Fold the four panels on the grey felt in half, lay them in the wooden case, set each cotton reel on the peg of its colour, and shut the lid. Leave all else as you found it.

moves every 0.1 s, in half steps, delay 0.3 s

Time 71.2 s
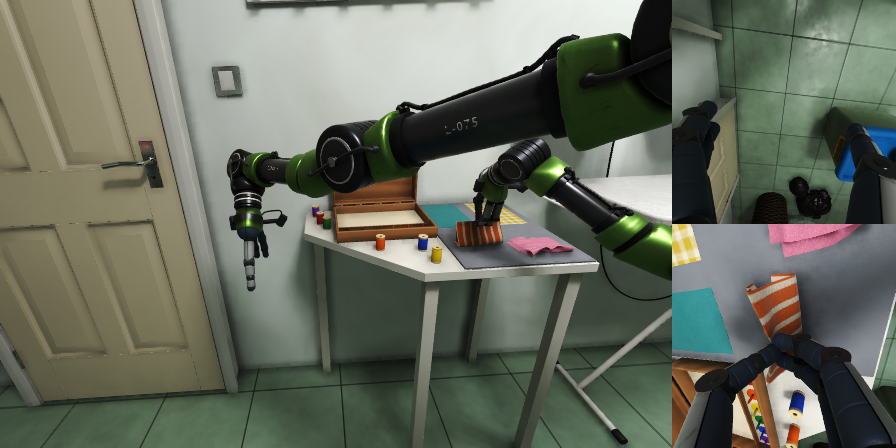C523 R596587442498595530502530405000t500489642i512498644m488498645e649572349 L449597411500600500506500400126t500575645i512426647m488426647e508524368

R504526456524500502500
R504524456522500501500
R504524458520500501500
R504520460518500501500
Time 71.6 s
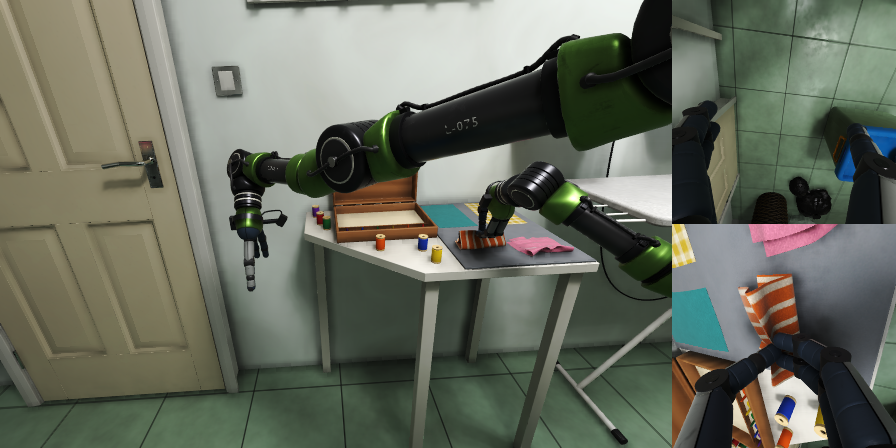C523 R596592435497590544502544410000t500489642i512498644m488498645e655579339 L449597411500600500506500400126t500575645i512426647m488426647e508524368

R503516466516500500500
R502512472512500502500
R503508480508500501500
R502504486
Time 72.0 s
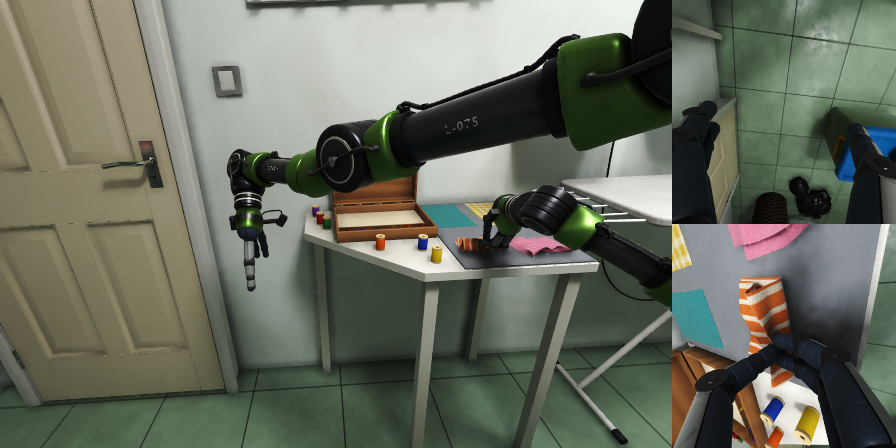C523 R596596429497584554502554416000t500489642i512498644m488498645e661582330 L449597411500600500506500400126t500575645i512426647m488426647e508524368

hold
hold
hold
R503498496506500501500
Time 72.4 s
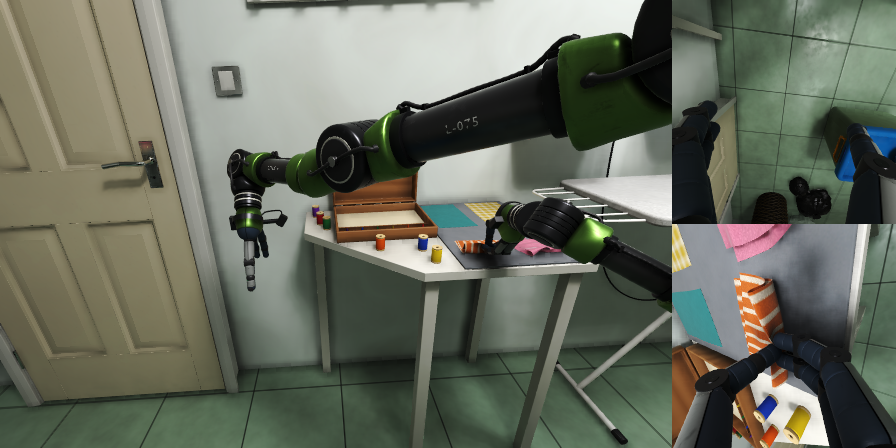C523 R596597426496582557502557418000t500489642i512498644m488498645e663584327 L449597411500600500506500400126t500575645i512426647m488426647e508524368

R503498494510500501500
R503498490516502500500
R504498486520502501500
R504498484524502502500
R502498486524500502500
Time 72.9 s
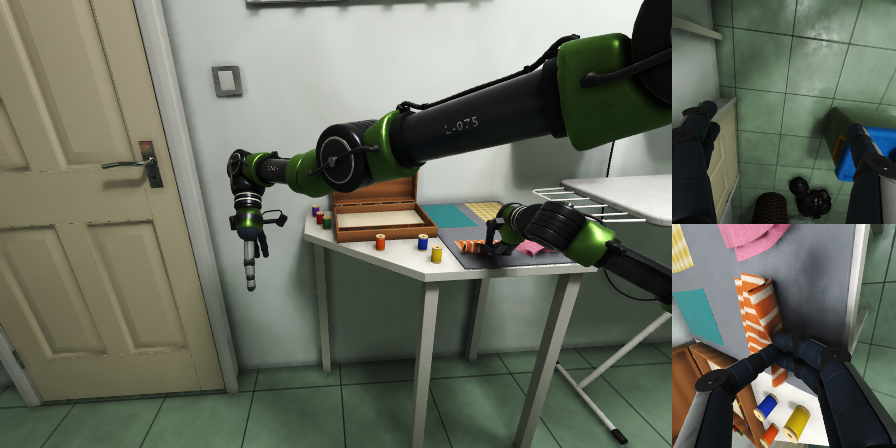C523 R596597426496580560501560420000t500489642i512498644m488498645e664584326 L449597411500600500506500400126t500575645i512426647m488426647e508524368

R502498488522500501500
R502498488518498501500
hold
hold
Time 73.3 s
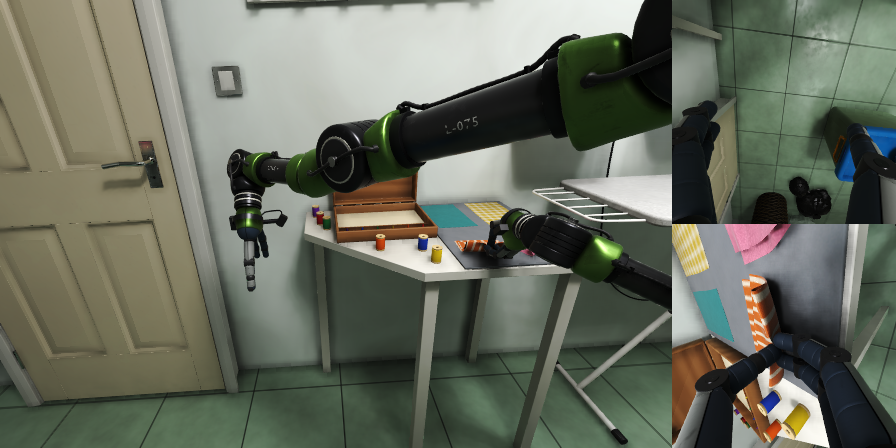C523 R597597424496572569500569428000t500489642i512498644m488498645e667585322 L449597411500600500506500400126t500575645i512426647m488426647e508524368

R503498496504500501500
hold
hold
hold
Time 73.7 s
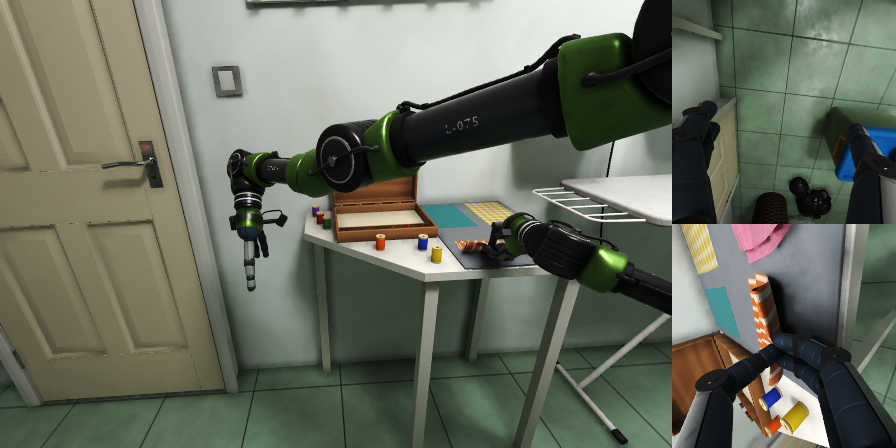C523 R597596423495567574501574433000t500489642i512499644m488498645e669585320 L449597411500600500506500400126t500575645i512426647m488426647e508524368

hold
Rt500519490i500486491m500486490
Rt500509497i500499498m500499497
Rt500496502i500515502m500515501
Rt500490504i500518502m500518502
Rt500488504i500520502m500520502
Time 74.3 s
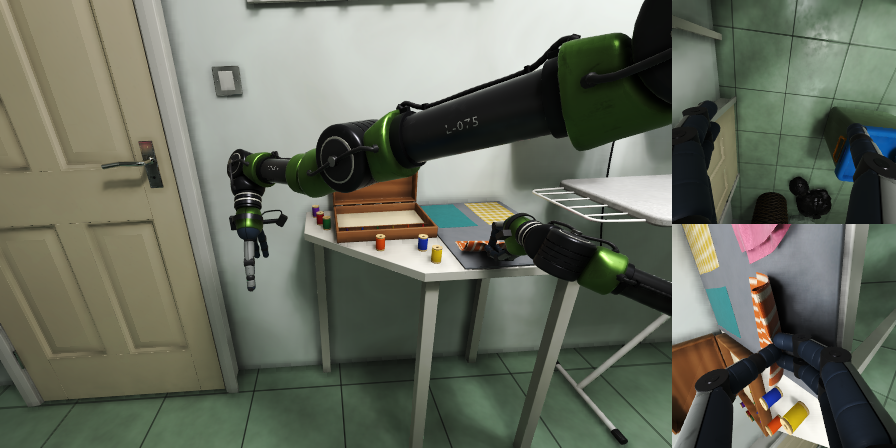C523 R597596423495567574500575433000t500489642i512499644m488498645e670585320 L449597411500600500506500400126t500575645i512426647m488426647e508524368

Rt500492502i500511501m500512501
Rt500498500m500505500
Ri500500501
Ri500499500m500499500
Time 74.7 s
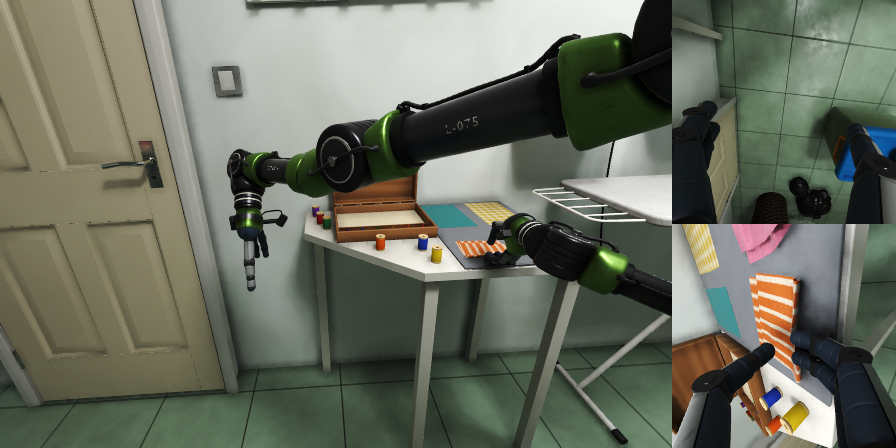C523 R597596423495567574500575433019t500481646i512517646m488517646e669585320 L449597411500600500506500400126t500575645i512426647m488426647e508524368

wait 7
R501498492498500500500t500496500i500504500m500504500
R502494484
R504488474494500499500
R505480468490500501500
R504466474482500499500
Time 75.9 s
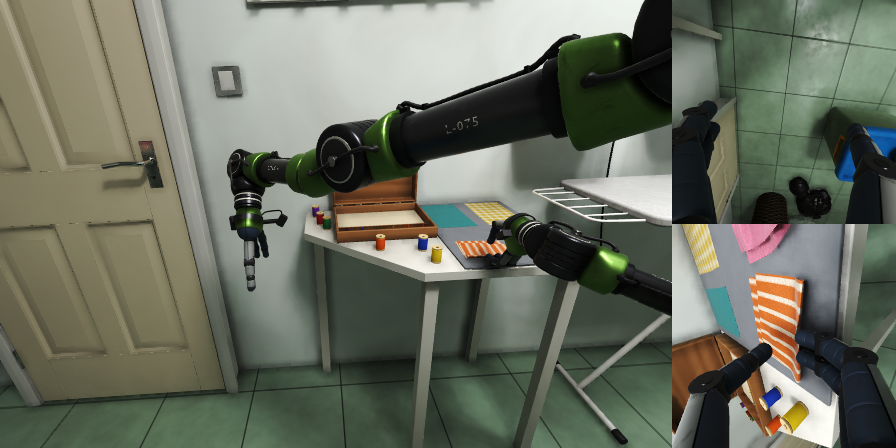C523 R597596423496567574501574433025t500478645i512520647m488520646e669585320 L449597411500600500506500400126t500575645i512426647m488426647e508524368

R504458484474502498500
R505450495470500498500
R506450499466500497500
R508452501466500499500
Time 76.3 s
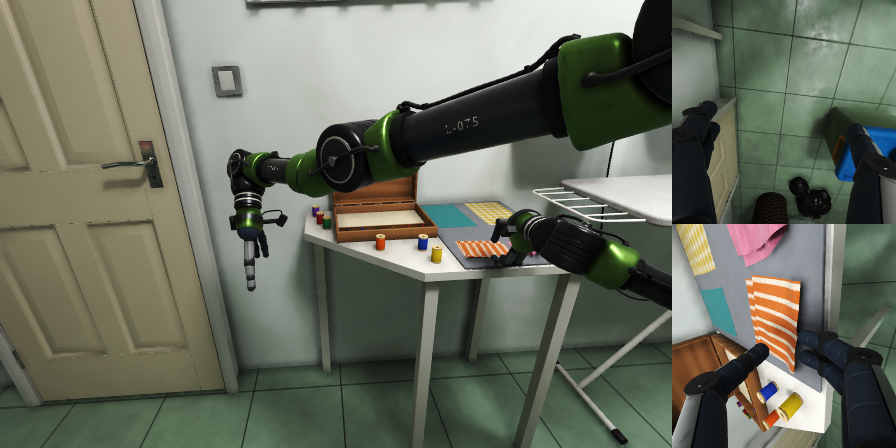C523 R597593418496572570501570428029t500476645i512523647m488523646e670585319 L449597411500600500506500400126t500575645i512426647m488426647e508524368

R508454503466500499500
R510454514468498497500
R511456522468498497500
R513458534468498497500
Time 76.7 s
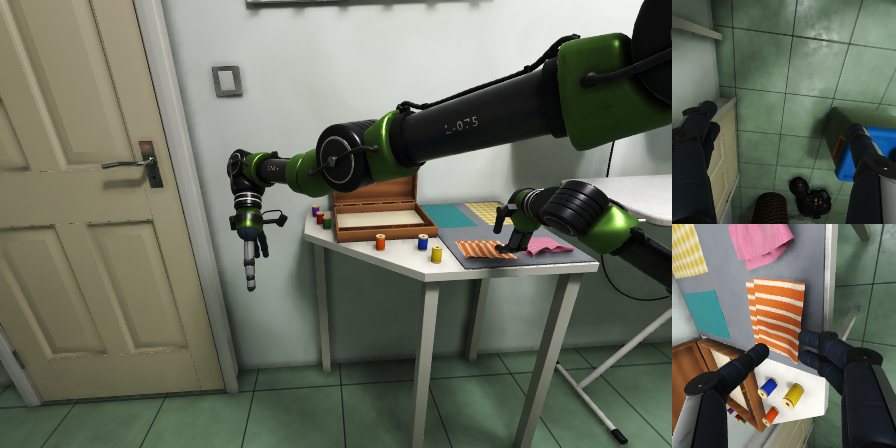C523 R598586418497583555501555417030t500476645i512523647m488523646e664584324 L449597411500600500506500400126t500575645i512426647m488426647e508524368

R514462543468500497500
R515466547470498498500
R516470545474498498500
R513476536482498499500
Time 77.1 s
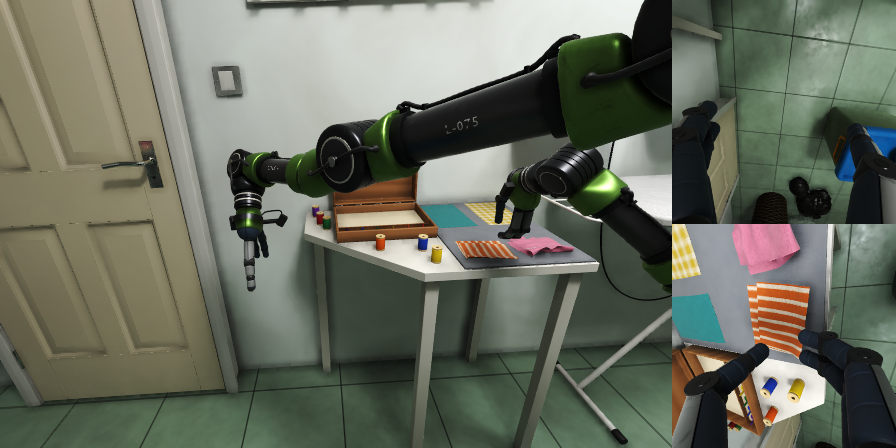C523 R599580421498592539503539408030t500476645i512523647m488523646e657581333 L449597411500600500506500400126t500575645i512426647m488426647e508524368

R510482526486500500500
R508490515
hold
R504498501
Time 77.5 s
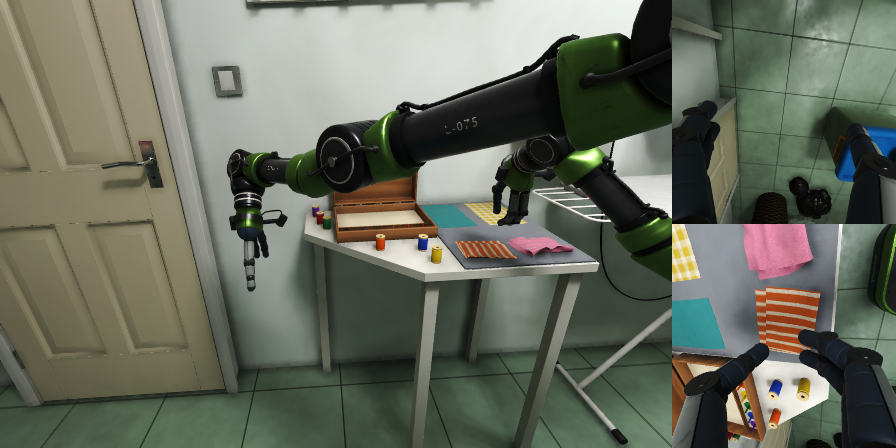C523 R601575428499597526504526404030t500476645i512523647m488523646e651576344 L449597411500600500506500400126t500575645i512426647m488426647e508524368

hold
hold
B503501500
B511503500
B523506500
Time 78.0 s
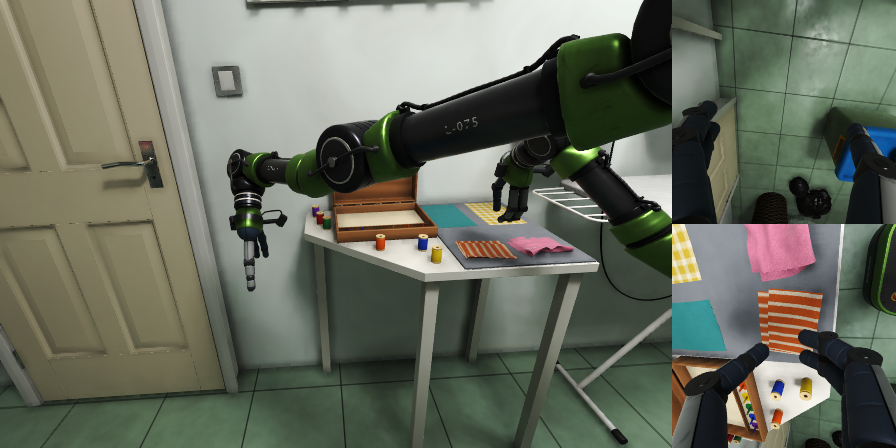C523 R602574430499597523503524403030t500476645i512523647m488523646e650574347 L449597411500600500506500400126t500575645i512426647m488426647e508524368

B535509500
B545512500
B551513499
B553514499
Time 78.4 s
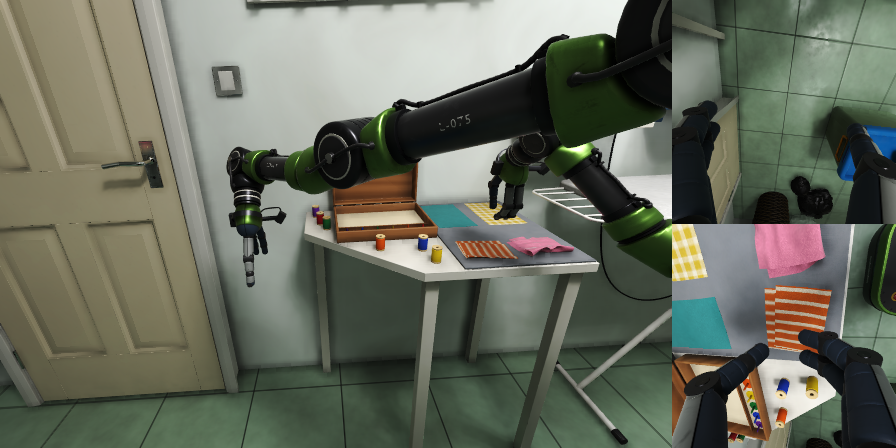C523 R600574435499597524503524403030t500476645i512523647m488523646e649574351 L448596415500600500506500400126t500575645i512426647m488426647e507524372

B551513500
B546512500
B539510500
B529508500
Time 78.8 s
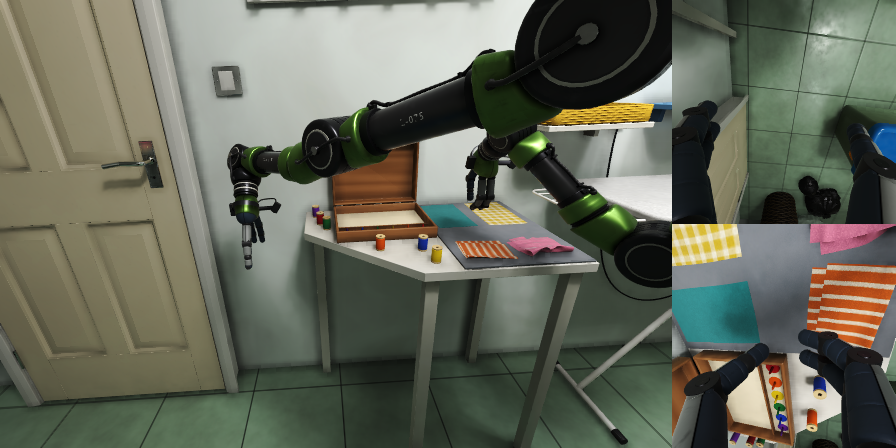C523 R594575456499597523503523403030t500476645i512523647m488523646e643574370 L441597437500600499506499400126t500575645i512426647m488426647e501524392

B517504500
hold
hold
hold
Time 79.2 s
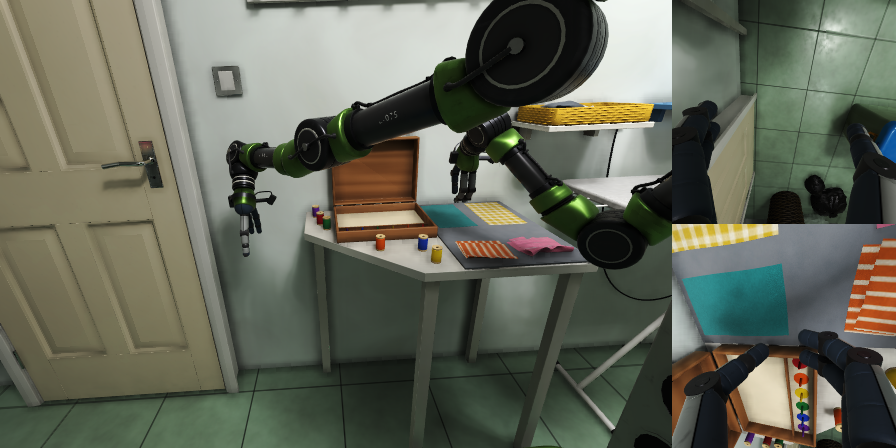C523 R589575471499597523503523403030t500476645i512523647m488523646e638574386 L436597452500600499506499400126t500575645i512426647m488426647e496524408

hold
hold
hold
hold
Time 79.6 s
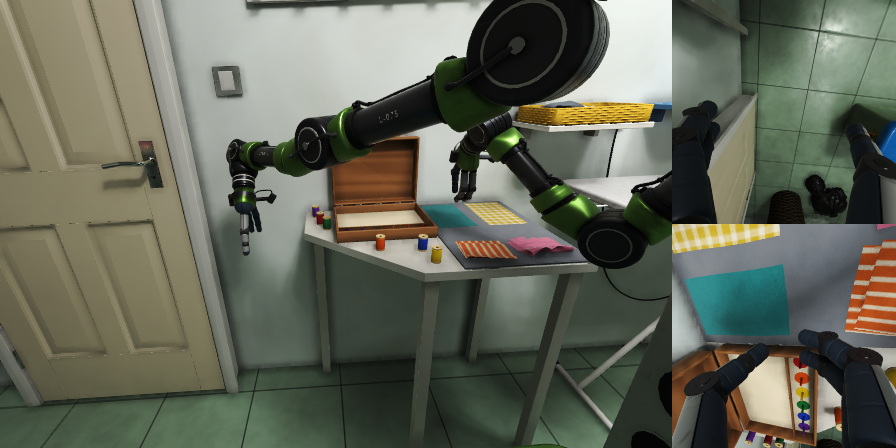C523 R589574470499597524503524403030t500476645i512523647m488523646e637574387 L436596451500600500506500400126t500575645i512426647m488426647e495525409

hold
hold
hold
hold
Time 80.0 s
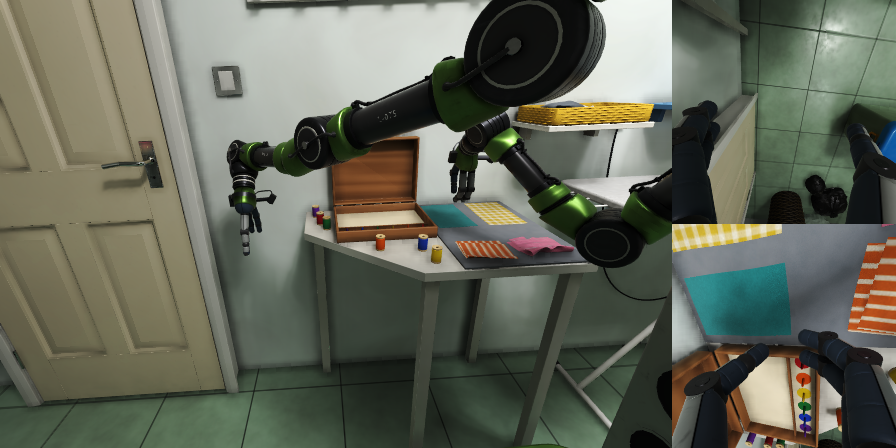C523 R589575471499597524503524403030t500476645i512523647m488523646e637574388 L436597452500600500506500400126t500575645i512426647m488426647e495524409

hold
hold
R505500509498500500500
R507500521496500499500
R512504540490500501500
